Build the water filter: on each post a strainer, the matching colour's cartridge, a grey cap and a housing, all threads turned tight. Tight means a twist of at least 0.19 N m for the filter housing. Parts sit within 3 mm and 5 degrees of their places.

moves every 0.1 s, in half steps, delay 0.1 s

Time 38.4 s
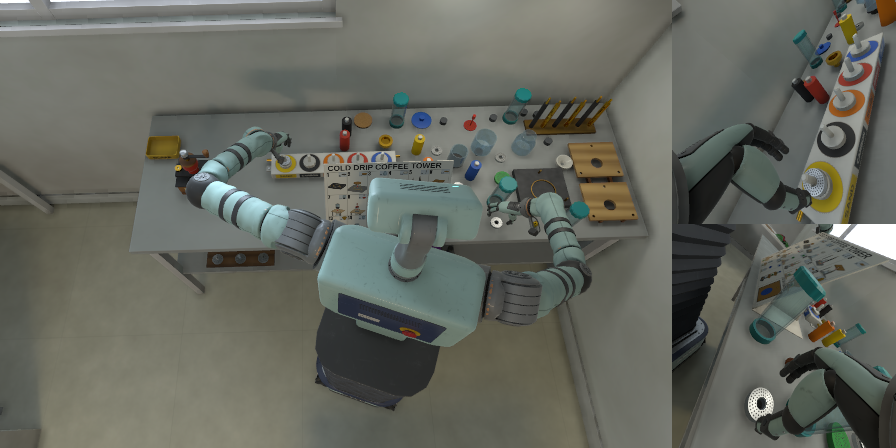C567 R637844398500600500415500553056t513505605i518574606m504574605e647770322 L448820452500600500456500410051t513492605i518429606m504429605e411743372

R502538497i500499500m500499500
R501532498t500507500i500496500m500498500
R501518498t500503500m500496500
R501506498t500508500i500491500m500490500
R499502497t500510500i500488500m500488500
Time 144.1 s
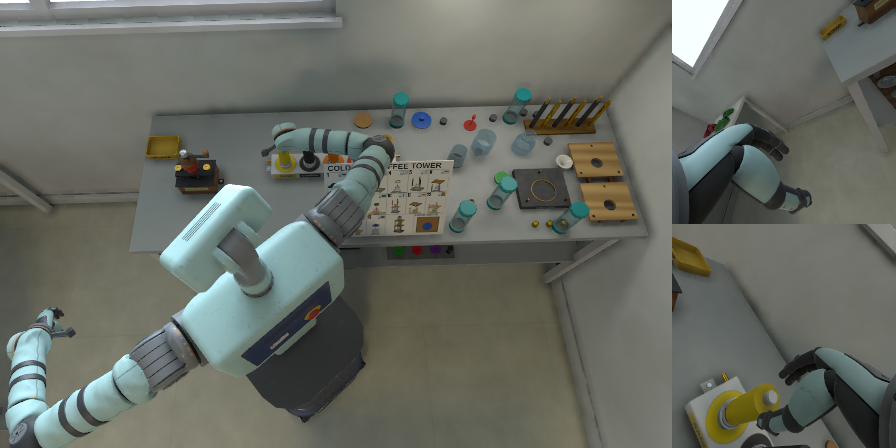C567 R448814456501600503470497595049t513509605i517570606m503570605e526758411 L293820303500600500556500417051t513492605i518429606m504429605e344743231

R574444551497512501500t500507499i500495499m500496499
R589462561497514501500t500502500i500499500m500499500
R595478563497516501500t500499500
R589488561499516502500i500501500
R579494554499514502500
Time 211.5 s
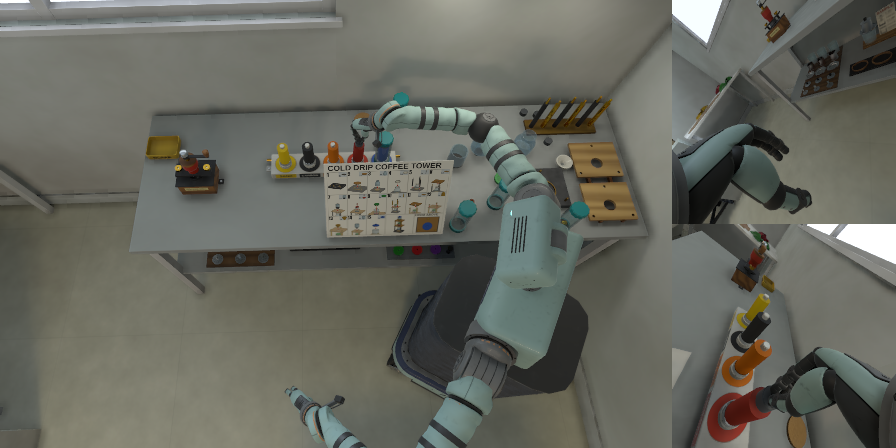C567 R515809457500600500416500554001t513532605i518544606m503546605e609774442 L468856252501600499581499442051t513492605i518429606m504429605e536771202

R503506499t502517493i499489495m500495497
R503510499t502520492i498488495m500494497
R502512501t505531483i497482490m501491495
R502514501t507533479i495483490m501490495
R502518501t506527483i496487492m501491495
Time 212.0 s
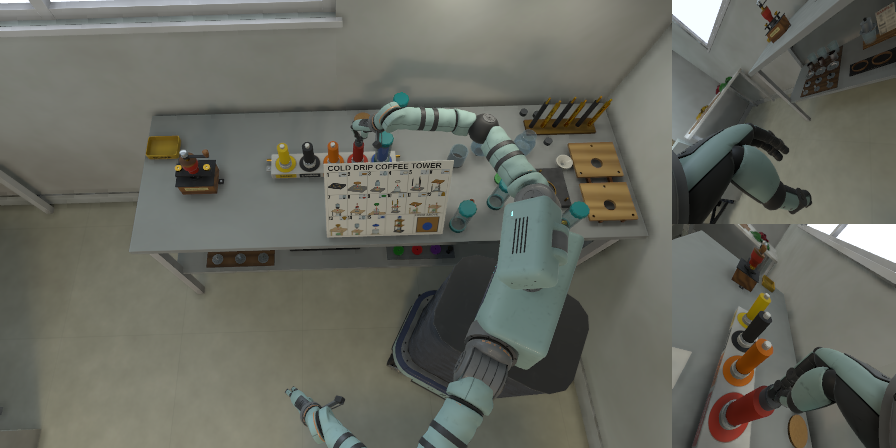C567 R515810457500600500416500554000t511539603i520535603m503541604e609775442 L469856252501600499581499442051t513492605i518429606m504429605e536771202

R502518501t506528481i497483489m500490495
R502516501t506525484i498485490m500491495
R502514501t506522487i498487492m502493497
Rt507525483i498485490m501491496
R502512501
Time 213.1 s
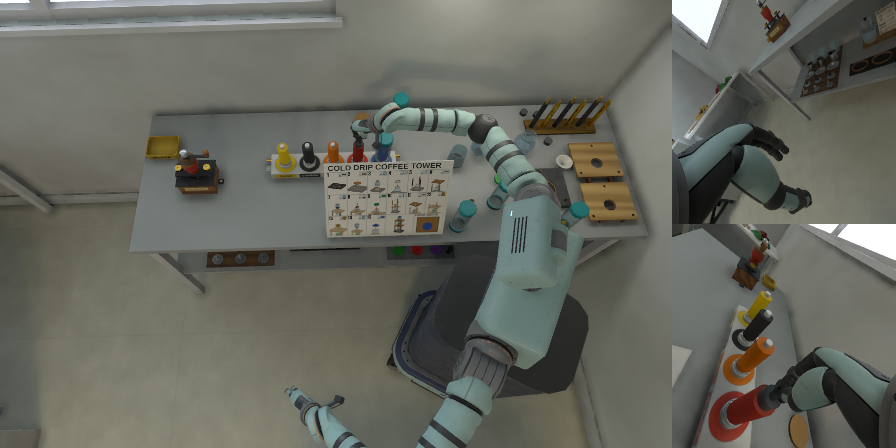C567 R515810458500600500416500554000t511544600i517534601m503542603e609775442 L468856252501600499581499442051t513492605i518429606m504429605e536771202

R568448521500522500500t502471505i502528505m499518502
R600466534500532500500t502468505i501528505m500519502
R614484541498538499500t502478502i499520501m501516501
R617494543498540499500m501509500
R617498543500540500500
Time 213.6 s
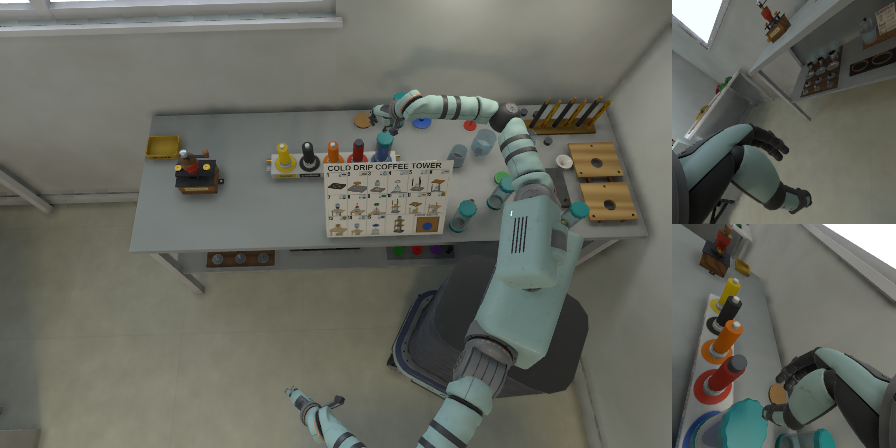C567 R535799464499600500430500572035t513516604i518563605m503564605e626766446 L469856252501600499581499442051t513492605i518429606m504429605e536771202

R616500542498538499500i500502500
R617498541498538499500
R618498542499540497500
R618498542499540497500
R617500543500540500500
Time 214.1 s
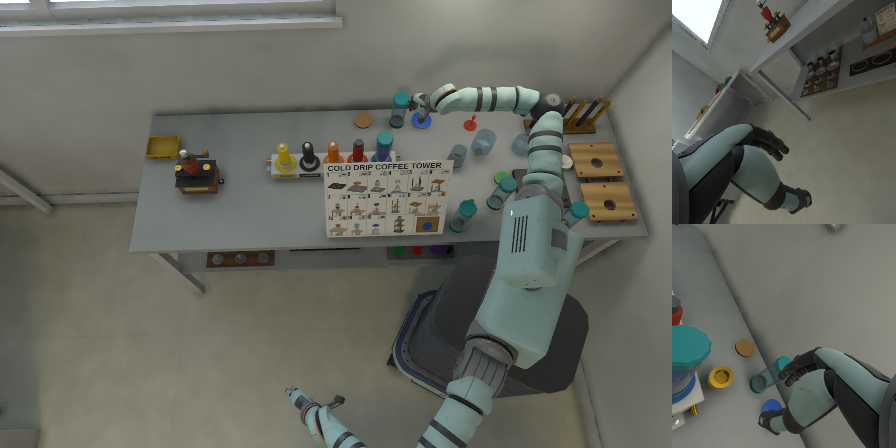C567 R563799475499600500458500591044t513511604i518568605m503568605e651752443 L469856252501600499581499442051t513492605i518429606m504429605e536771202

R617502543500540500500
R617502541499540497500
R617502541499540497500
R615504540500538500500e525460469
R617508541500538500500e519470474
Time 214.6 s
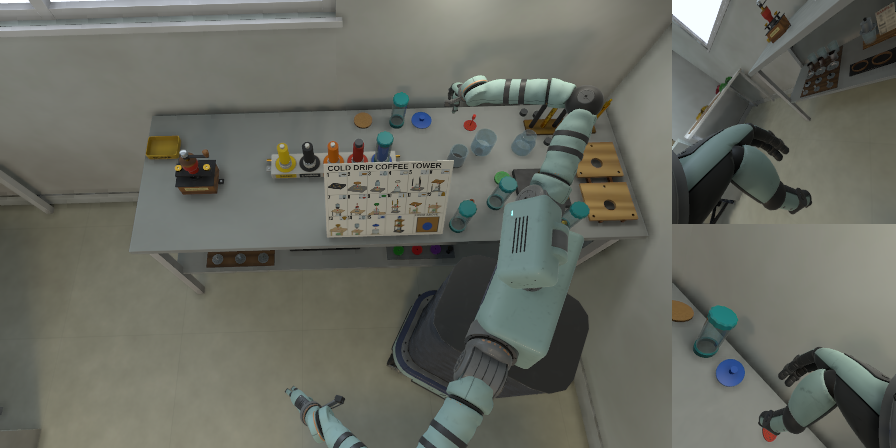C567 R596800487500600500495500600045t513511604i518568605m503568605e664733432 L469856252501600499581499442051t513492605i518429606m504429605e536771202

R616510542501538498500
R614514541499538497500
R614516541499538497500
R612518540501538498500
R612522537500538500500
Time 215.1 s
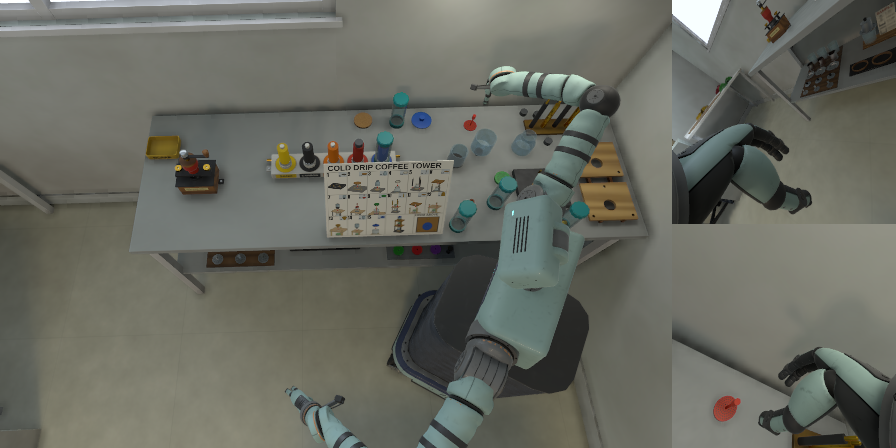C567 R628804498499600500532500595045t513511604i518568605m503568605e667727427 L469856252501600499581499442051t513492605i518429606m504429605e536772202

R613528539500538500500
R611536539501538498500
R605546537501536498500
R600554537501534498500
R593566533501530498500
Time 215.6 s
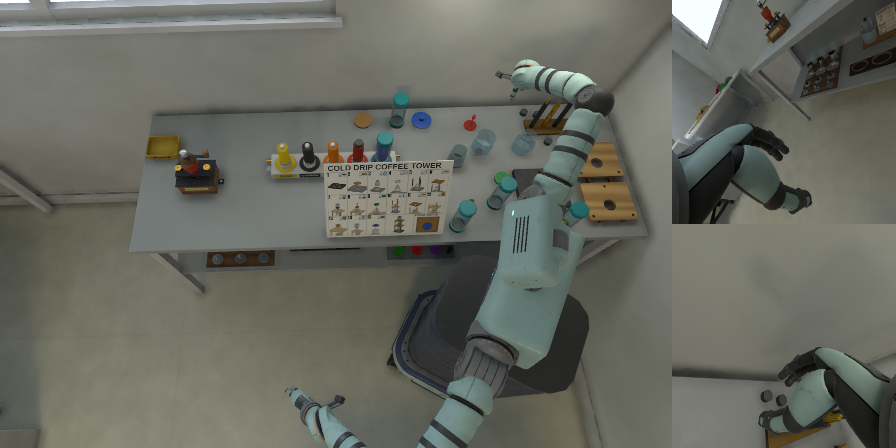C567 R661813510499600500566501575044t513511604i518568605m503568605e666732431 L469856252501600499581499442051t513492605i518429606m504429605e536772202

R584578529501528498500
R562586522501522498500
R542586513500514500500
R523572505500508500500
R509556501
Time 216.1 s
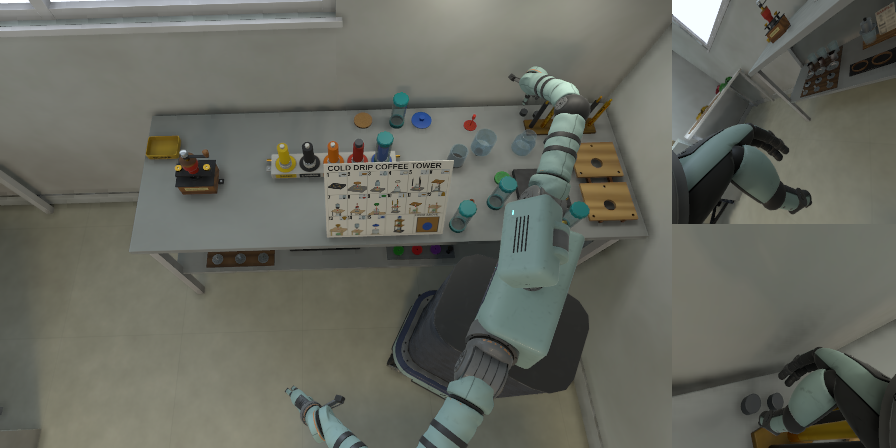C567 R682835518499600500582501558044t513511604i518568605m503568605e663752439 L469856252501600499581499442051t513492605i518429606m504429605e536772202

R503530499
hold
hold
R499498497
R499502497
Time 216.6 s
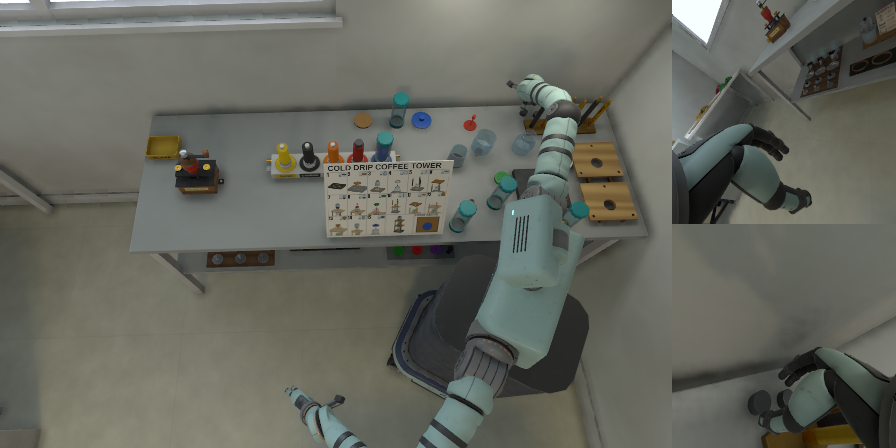C567 R683842518500600500583500556044t513511604i518568605m503568605e662759441 L469856252501600499581499442051t513492605i518429606m504429605e536772202

R498516499
R500530500t500503500i500497500m500498500
R500534500t500504500i500498500m500499500
R500530500t500508499i500495500m500498500
R501518498501500498500t500504500m500496500
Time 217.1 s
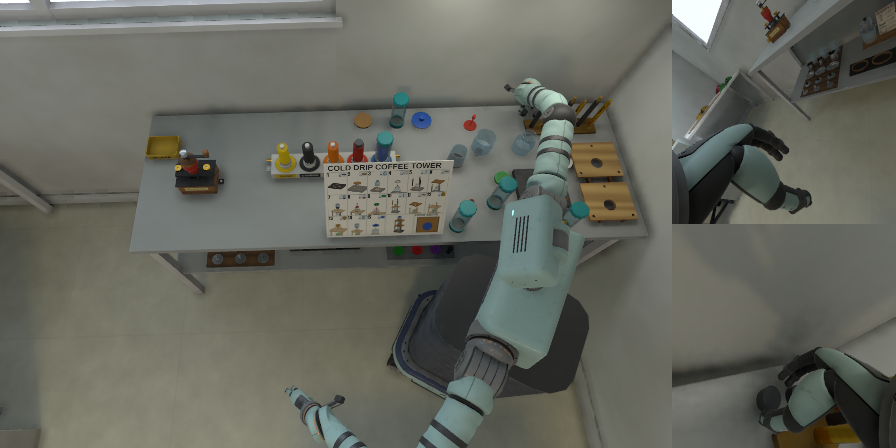C567 R682849518500600500583500556041t513513604i518566605m503567605e661765442 L469856252501600499581499442051t513492605i518429606m504429605e536772202

R502506497t500508500i500491500m500490500
R501500498t500508500i500490500m500488500
R501498498t500501500i500499500m500501500
Rt500505499i500497499m500501499
Rt501509498i500495498m500500499
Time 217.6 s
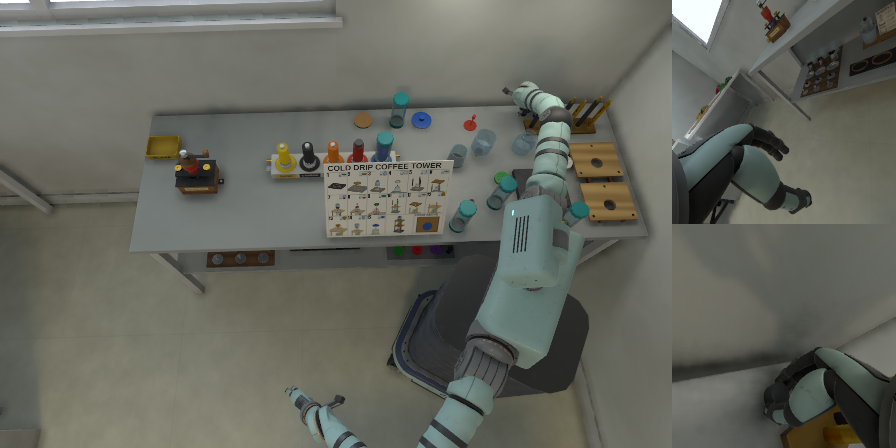C567 R683852518500600500583499556024t513521604i518558606m503558605e661767442 L469856252501600499581499442051t513492605i518429606m504429605e536772202

Rt501510497i500494498m500497499
Rt501505499i500495499m500498500
Rt500503499i500496499
Rt500505499i499495499
R499496497
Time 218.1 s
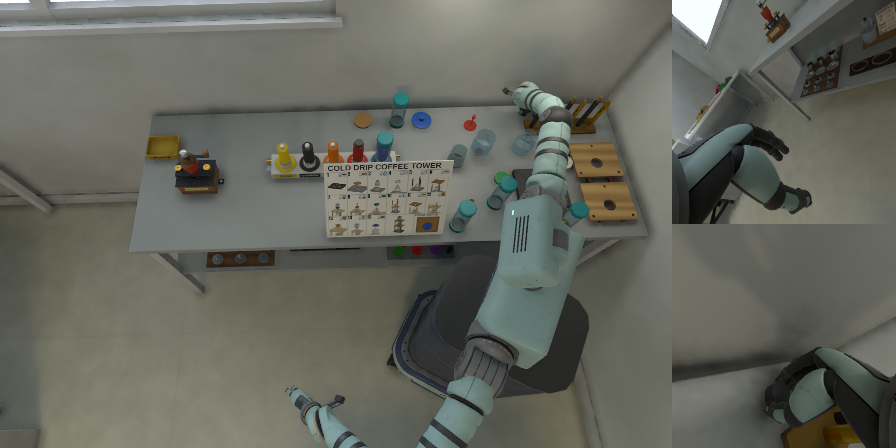C567 R683852518500600500583499556023t513523604i518558605m503559605e661767442 L469856252501600499581499442051t513492605i518429606m504429605e536772202

hold
R499496497t501506499
Rt501507499i500495499
Rm500498500
Ri500494499
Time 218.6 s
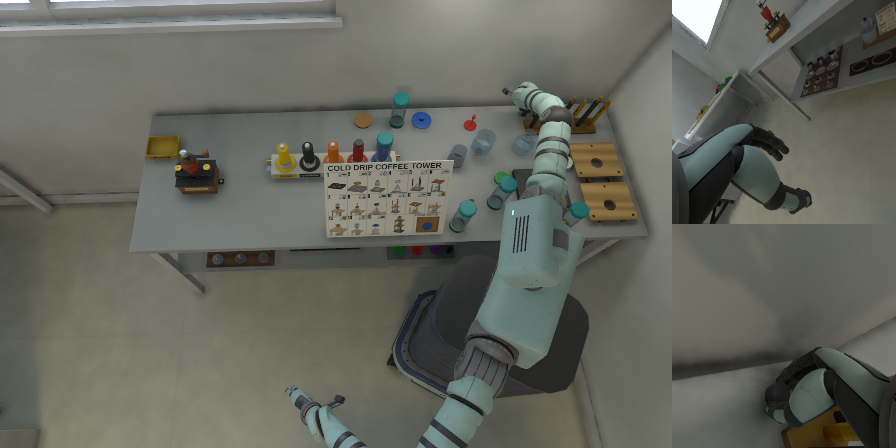C567 R682852518500600500583500557023t513523604i518558605m503559605e661767442 L469856252501600499581499442051t513492605i518429606m504429605e536772202

R501488498t501507498i500493499
R501474498t501508498m500497499
R499454497t501509498
R493434496500496500500
R479414491499488502500i499493498
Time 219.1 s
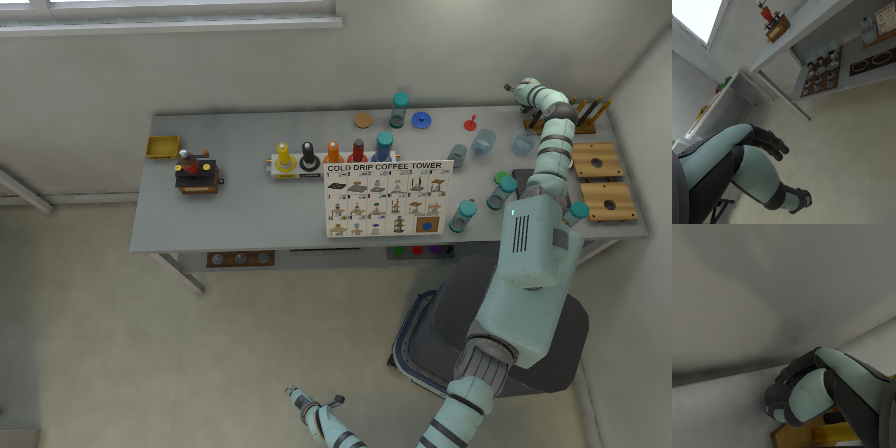C567 R682845518500600501582499557022t513523604i518557605m503558605e662762441 L469856252501600499581499442051t513492605i518429606m504429605e536772202

R458398484499476502500t501510498i499492498
R436396477500464500500
R419408471500454500500
R407422467499448502500e516430460
R400436466497446501500
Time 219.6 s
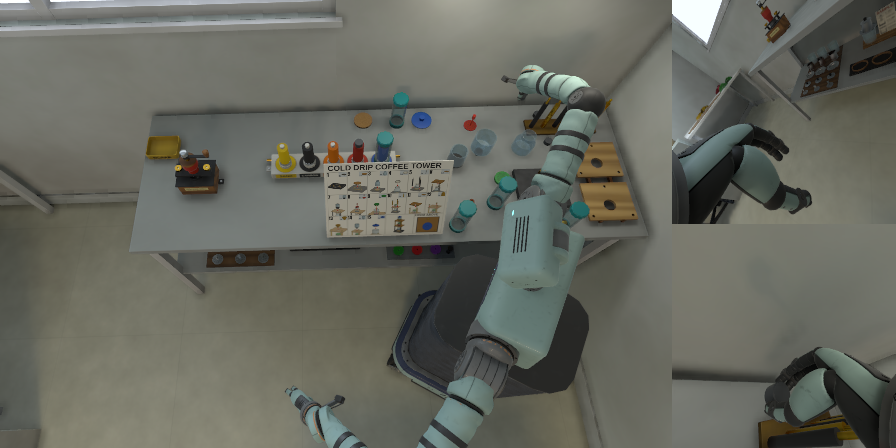C567 R665819512501600501560499580022t513523604i517557605m503558605e665737434 L469856252501600499581499442051t513492605i518429606m504429605e536772202

R400450466497444501500
R400458466499442502500
R399464465499442502500
R398468466499442502500
R398474466499442502500
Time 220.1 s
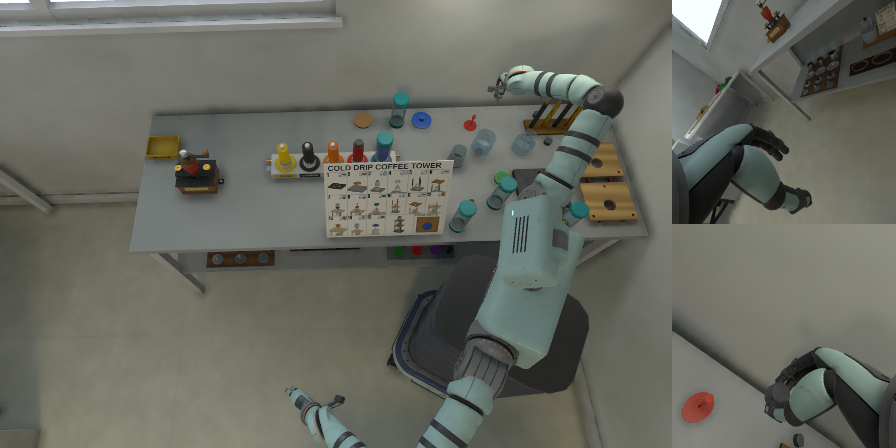C567 R637807503501600501511499599022t513523604i517557605m503558605e669726425 L469856252501600499581499442051t513492605i518429606m504429605e536772202

R398476466499442502500
R398480466499442502500
R398482466499444502500
R398484466499444502500
R398486466499442502500
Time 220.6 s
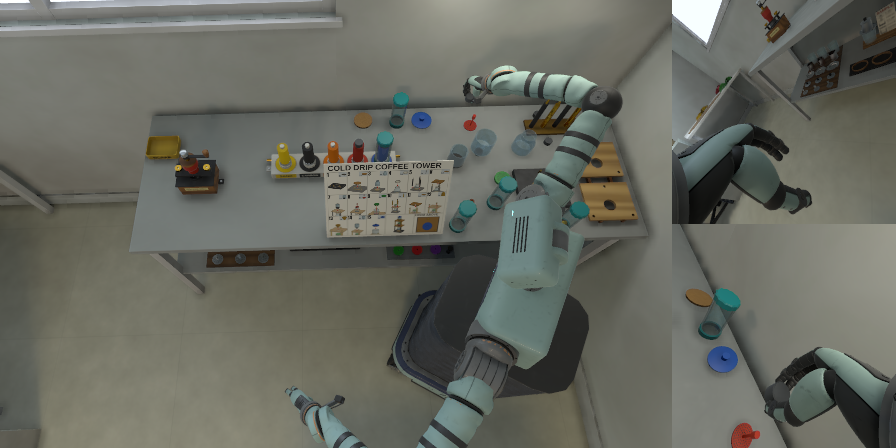C567 R609802494501600501458500591022t513523604i517557605m503558605e669728426 L469856252501600499581499442051t513492605i518429606m504429605e536772202

R398488466499442502500
R399490465499442502500
R399492465499442502500
R399492467499444502500
R396494465499454502500
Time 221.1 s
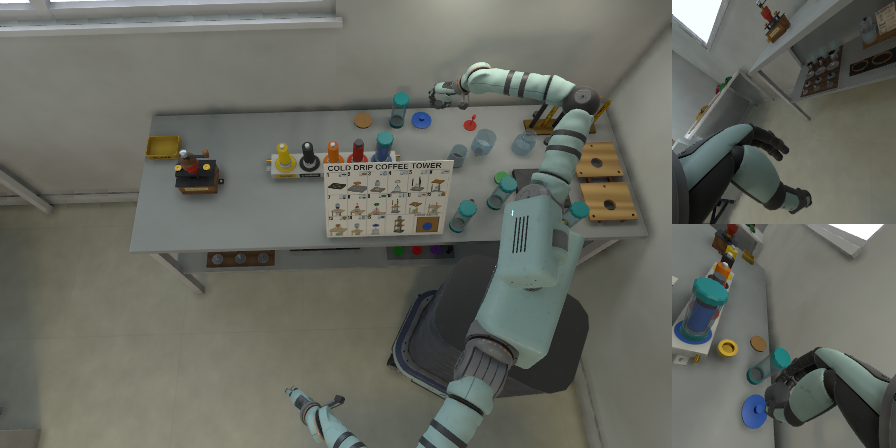C567 R583800486501600500419501559022t513523604i517557605m503558605e663738435 L469856252501600499581499442051t513492605i518429606m504429605e536771202

R391494462501472503500
R385494460501488503500e420550534
R382496461e408544528
R382496461502498501500
R383498459
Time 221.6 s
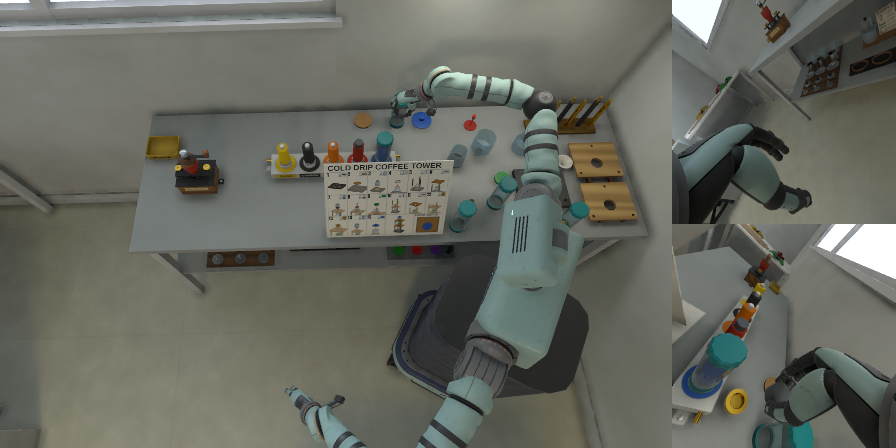C567 R548799475500600500407500538022t513523604i517557605m503558605e643752445 L469856252501600499581499442051t513492605i518429606m504429605e536771202

R382500458
R382504461
R384508462
R382510461
R388514463
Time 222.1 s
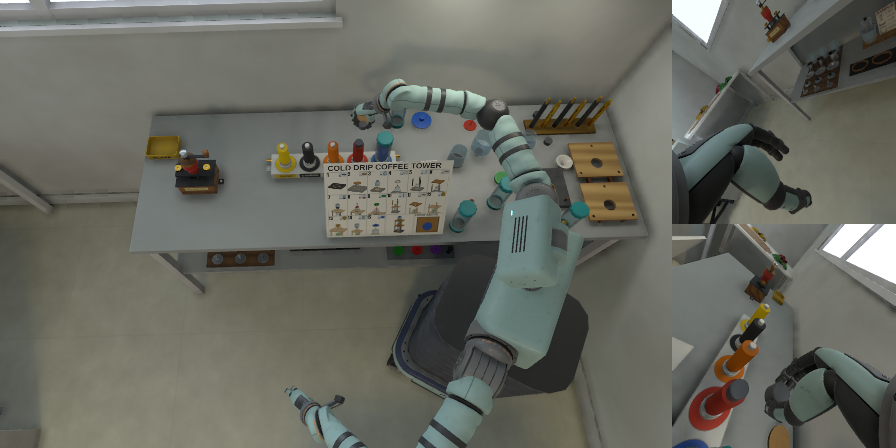C567 R514800464500600500407501537022t513523604i517557605m503558605e612761444 L468856252501600499581499442051t513492605i518429606m504429605e536771202

R402520467
R425528475
R453534484
R477528492
R494512501
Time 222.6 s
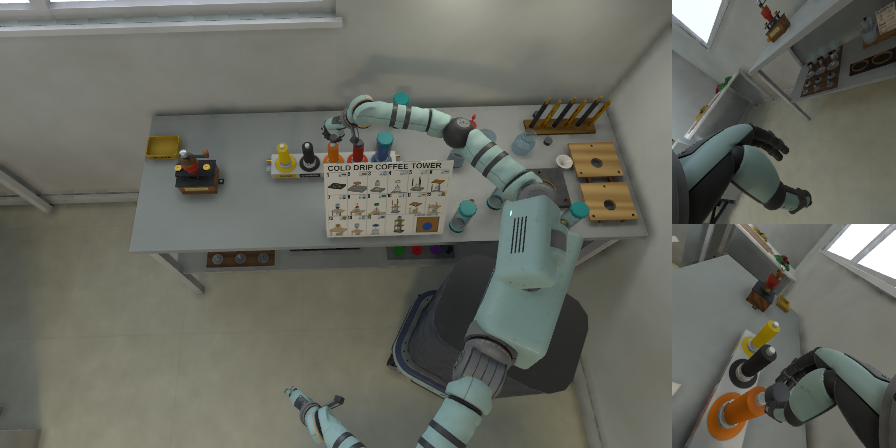C567 R492808456501600500407500537022t513523604i517557605m503558605e587766432 L468856252501600499581499442051t513492605i518429606m504429605e536771202

hold
R504498501
hold
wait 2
R506498502
hold
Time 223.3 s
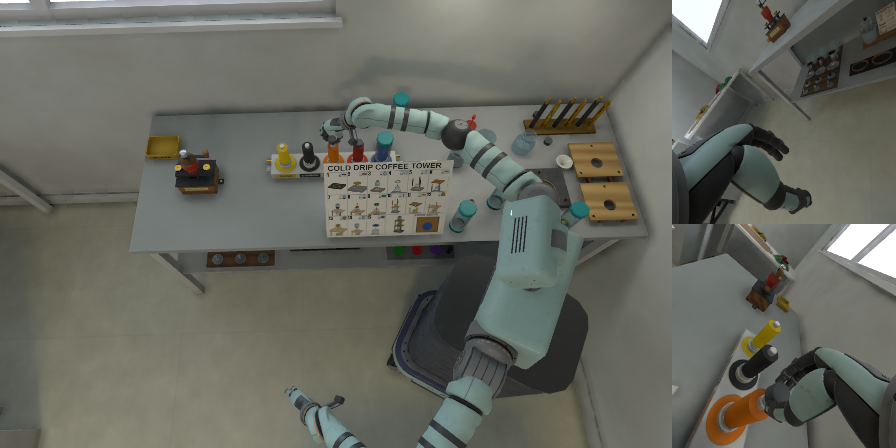C567 R492809456500600500407500537022t513523604i517557605m503558605e586767431 L468856252501600499581499442051t513492605i518429606m504429605e536771202

hold
hold
R506502499
R509506497
R508508498
R506510499
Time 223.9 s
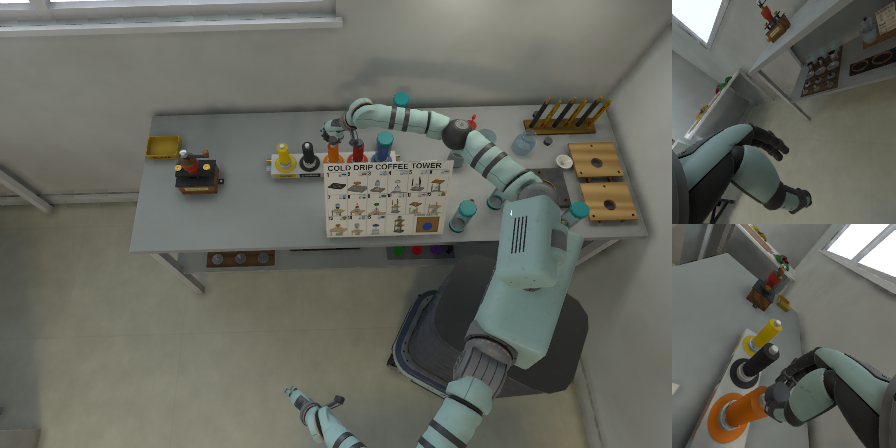C567 R492810456500600501407500537022t513523604i517557605m503558605e587767432 L468856252501600499581499442051t513492605i518429606m504429605e536771202

R503510499497500501500
R503508499
R503508499
R504508501t500510498i500493499m501496499
hold
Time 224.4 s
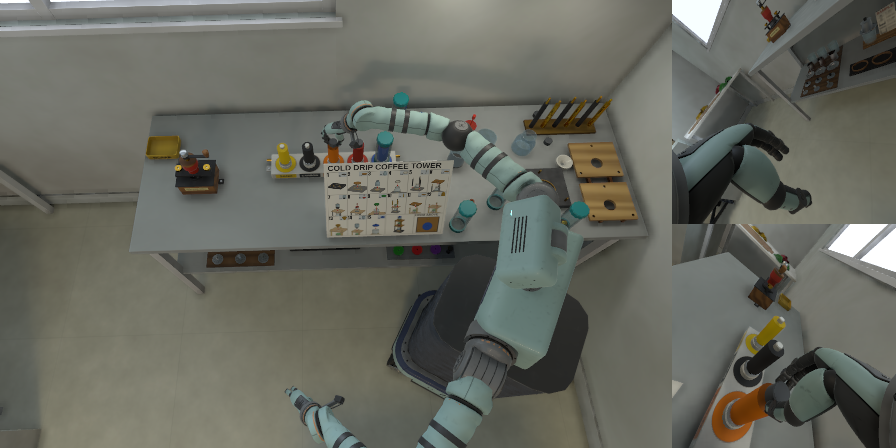C567 R492813456500600499407500537022t513523604i517557605m503558605e587769431 L468856252501600499581499442051t513492605i518429606m504429605e536771202

R504504501
hold
hold
R504500501t501507498i500495499m500497499
R504498501t500503500i500498500m500499500
R504498501t500499500i500501500m500501500
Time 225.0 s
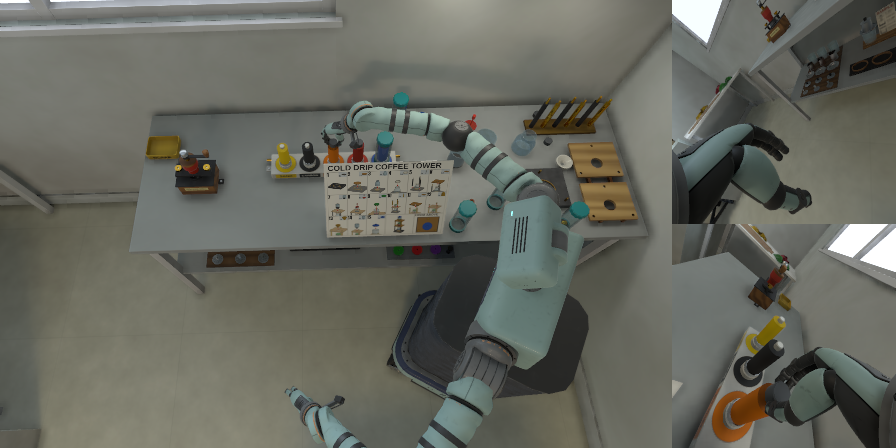C567 R493813456500600500407500538022t512523604i518557606m504558605e587769431 L468856252501600499581499442051t513492605i518429606m504429605e536771202

Rt500499500i500501500m500502500
Rt500498500i500502500m500502500
R504496501t500498500i500503500m500503500
R502482501t500494500i500506500m500505500
R501470503t501504500i499495500m500498501
R502476504t501506500
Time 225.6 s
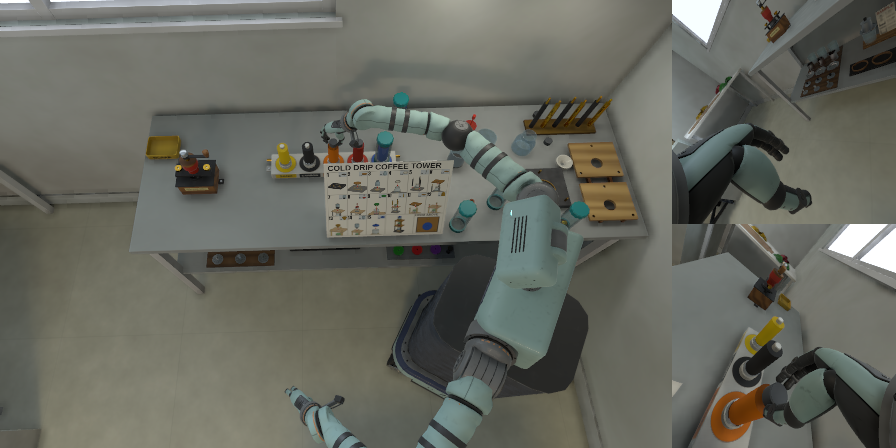C567 R492811456500600499407500537032t512518605i518562606m504563605e587768431 L468856252501600499581499442051t513492605i518429606m504429605e536771202

R503488502m500495500
Rt500505500i500492500m500494500
Rt500505500i500493500m500494500
Rt500505500i500492500m500495500
Rt500505499i500492499m500494499
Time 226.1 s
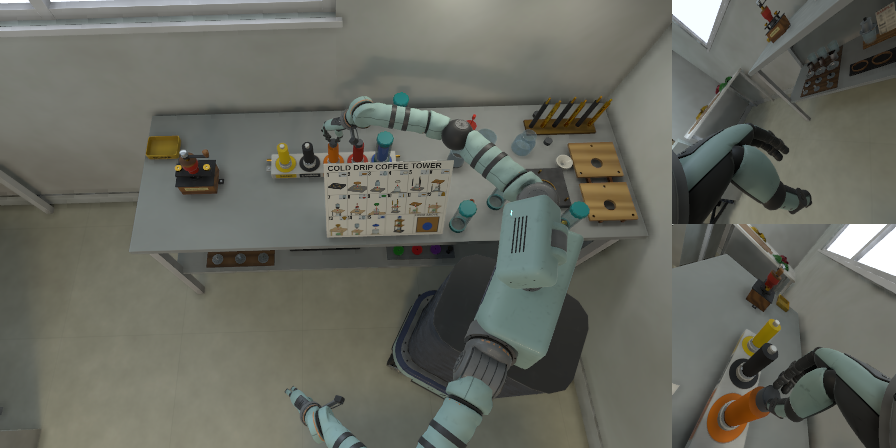C567 R492809457500600499407500538014t513526605i518551606m504555606e586767431 L468856252501600499581499442051t513492605i518429606m504429605e536771202

Rt500505500i500497499m500494500
Rt500505500m500495500
Rt500504500m500495500
Rt500505500m500495500
R503502499m500495500
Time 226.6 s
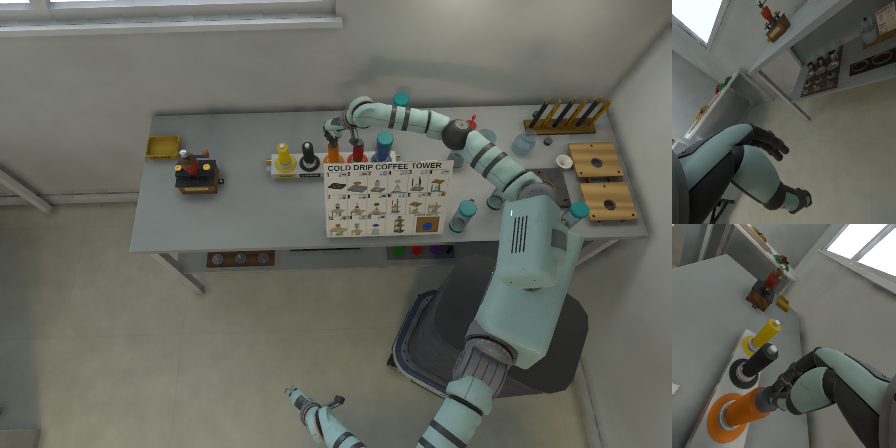C567 R492809457500600499407500537000t513534605i518546605m504546605e586767431 L468856252501600499581499442051t513492605i518429606m504429605e536771202

R503506499t500505498i500496499m500499499
R504510501t502517492i499487495m500495497
R504514501t504529483i498479490m500491495
R502516501t505534478i498476487m501489494
R502516501
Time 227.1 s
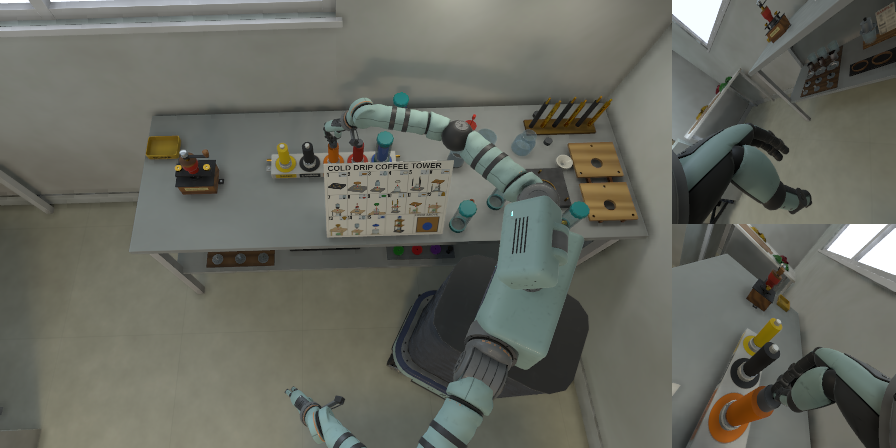C567 R492810457499600499407500537000t512540603i517544605m503542604e586768431 L469856252501600499581499442051t513492605i518429606m504429605e536771202

R504516501t507527482
R504512501t506520485i498485490m502495497
R506512502t506518487i499487492
hold
Rm501498499
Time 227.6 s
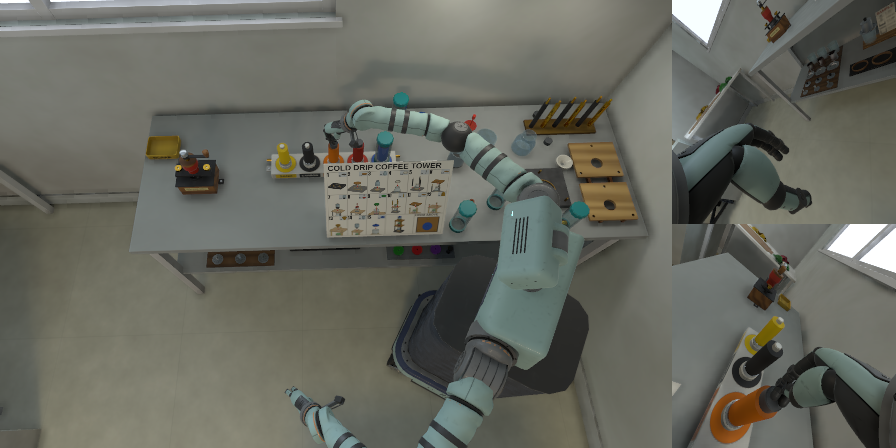C567 R492813456499600499407500537000t511552598i517534600m504535600e586769431 L469856252501600499581499442051t513492605i518429606m504429605e536771202

Ri499488493
R503508502
R502508504
R499508504
hold
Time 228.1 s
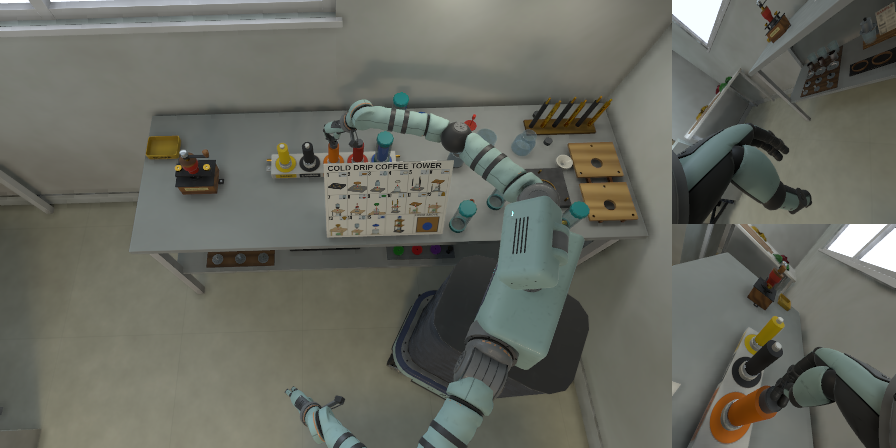C567 R492813457500600499407500538000t512552597i517534600m504534599e585769431 L469856252501600499581499442051t513492605i518429606m504429605e536771202

hold
hold
R499508504t504515490i499491494m499500500
R498508506t502508496i500495497m499503501
Rt502502501i501500499m499505502
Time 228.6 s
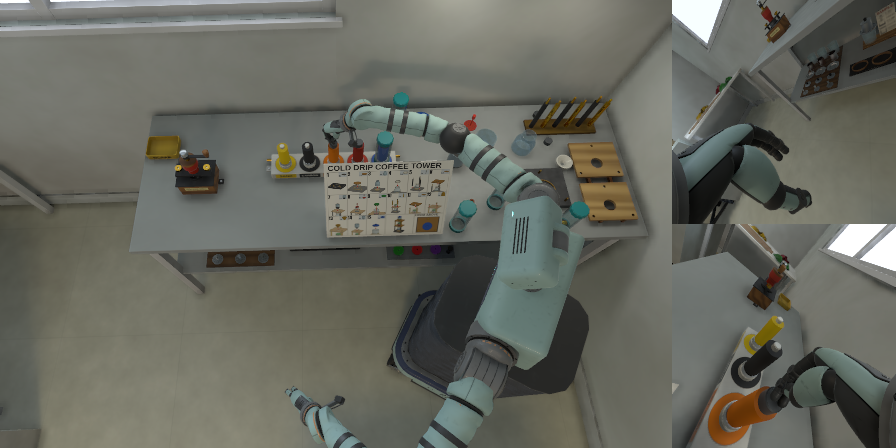C567 R491813457500600499407500537000t511552597i517533599m504534599e584769430 L469856252501600499581499442051t513492605i518429606m504429605e536771202

Rt502494505i502506502m499508504
Rt501487507i503509503m499509505
Rt500487505i502509503
R503502502t500492503i501503501m499505503 L502492501t500498500i500502500m500503500
R503488502t500488505i501502502m499508504 L502468501i500501500m500501500
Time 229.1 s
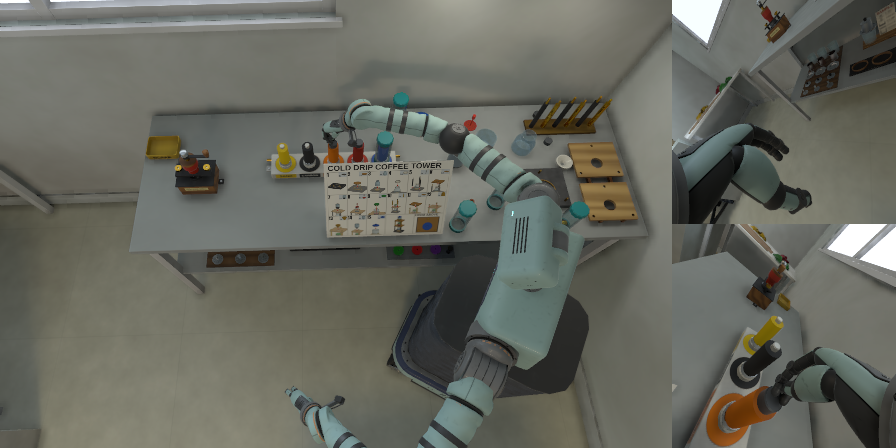C567 R491813457500600499407500538000t512552600i519538599m504537600e584769429 L469856252501600499581499442051t513492605i518429606m504429605e536771202

R503468502t500485505i500503502e499478502 L502440501t500492500i500504500m500503500
R507446500t500481505i500512504m499513504e502468504 L503414499t500499500i500500499m500501500
R516434501502502501500t499472505i501517504m499514504 L502396497t500494499i500504499m500503499
R533432508t500466505i500522503m499521504 L502390494t500501500i500501500m500501500
R549438516500504500500t500465506i500523504m499522505 L502392494
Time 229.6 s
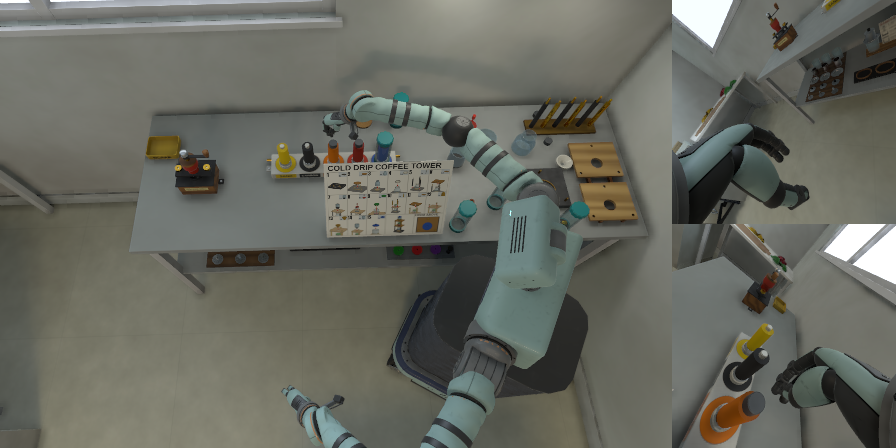C567 R492803458500600500408500538000t512550599i518540600m503540600e586763431 L468838252500600499581499442043t513488605i518432605m504432605e537753203

R550460518498504499500t499466507i501525506 L497392493500498500500
R542484516498502499500t498463508m499520507 L495392489
R526494508t498464508i502525507 L493392481501498498500
R511496502500502500500t498464508i503527508m499519508 L489396473501498498500t500501500
Rt497464508i503526508 L483410467501496498500e523486494
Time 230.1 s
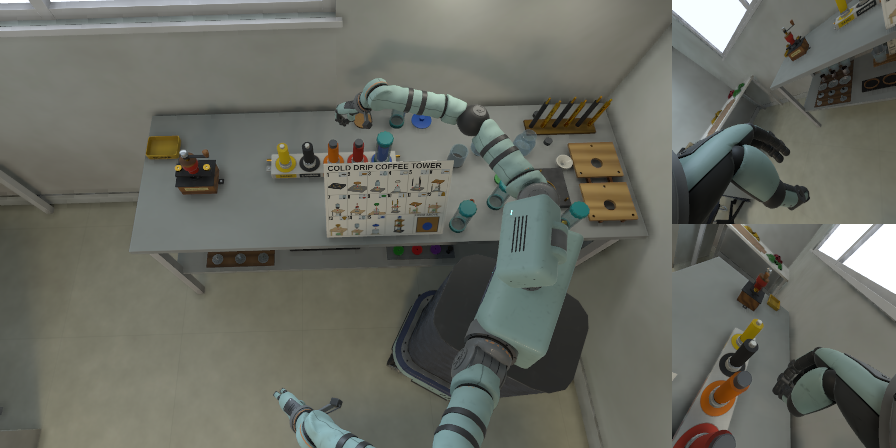C567 R503795462500600500408500540000t512547596i518540597m504541595e596759438 L466809249500600499582499443043t513489605i518433605m504432605e543727210

Ri504528509 L479428460502494501500e514500490
Rt497465507 L479454460e502512489
Rt496465507i505527509 L483476467500496500500e495520489
Rt496465507i505528510 L490490482
R503496499t495465507i505528510m498520509
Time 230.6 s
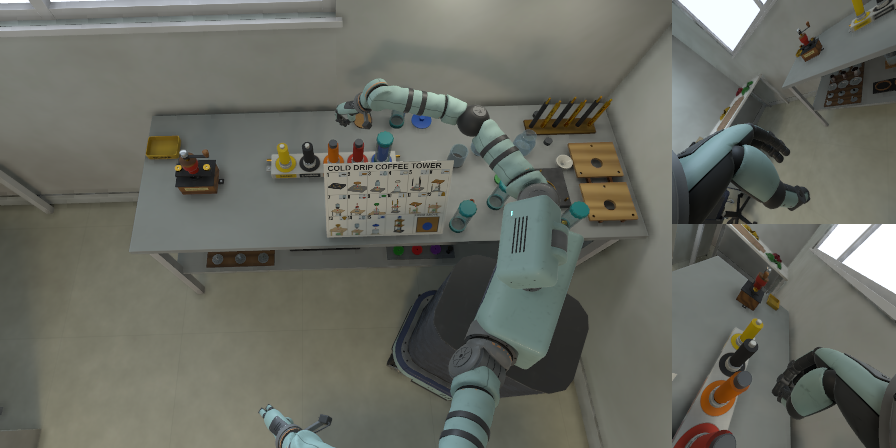C567 R503795462500600500409500541000t512545595i518538597m504540594e596759438 L460792239500600501584500446044t513489605i518433605m504432605e547727208

Rt495465507i506528510 L504496498
Ri505528508
Rt499487501i501509501m500512504
Rt501496500i498503499
Rt502500501
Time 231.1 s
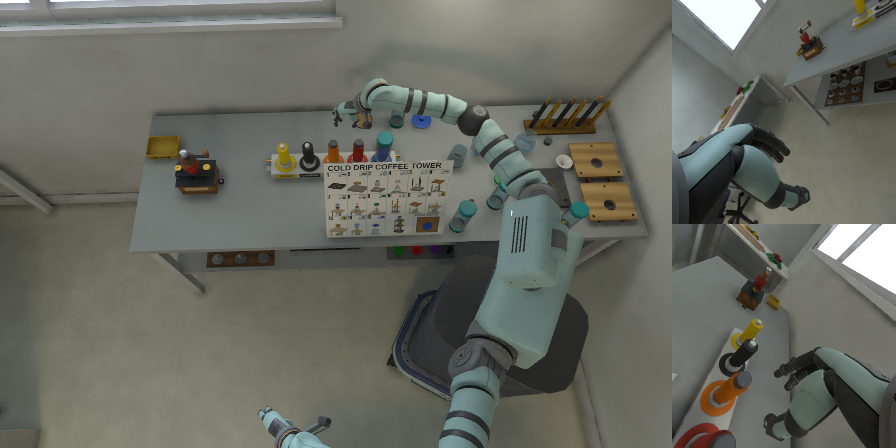C567 R503794462500600500409500541042t508511602i523568608m502563605e596759438 L460792238500600500584500446044t513489605i518433605m504432605e547727208

Rt503501501i498500498 L503498499
Ri498499499m501500500 L503498499
Rt502501501i498499499
hold
Rt501501501
Ri499500500
Rt501501500 B500500497
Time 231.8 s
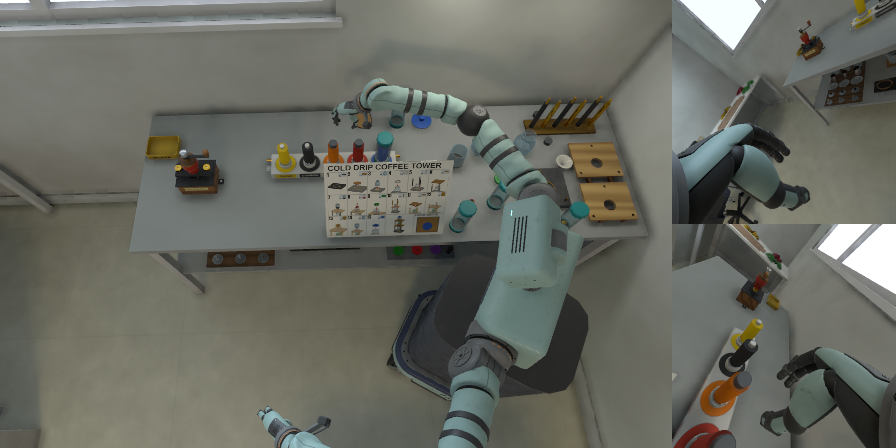C567 R503794462500600500409500541042t511512604i519566606m503566606e596759438 L460792238500600500584500446044t513489605i518433605m504432605e547727208

B501502486
Rt501501500i499499499 B502504472
B503505459
B503506447
B504507438
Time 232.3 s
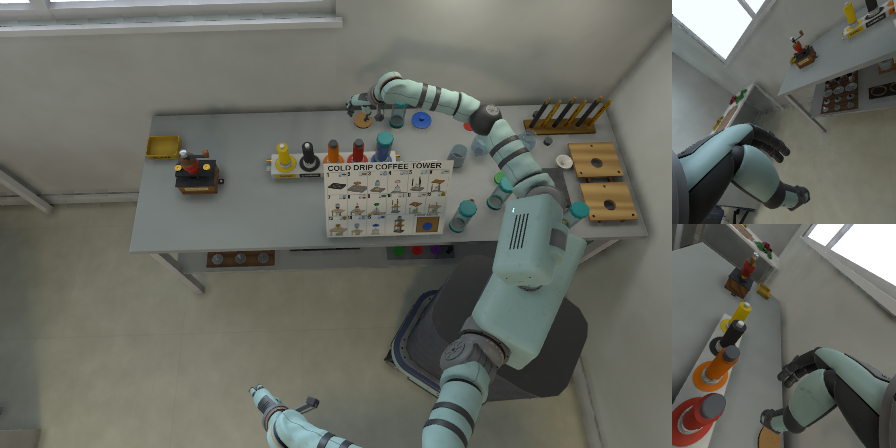C567 R514794470500600500412500548040t512513604i518565605m503566606e605759439 L453792250500600500580500440044t513489605i518433605m504432605e538727213

B505508432
B505508430
B505508431
B504508434
B504507441
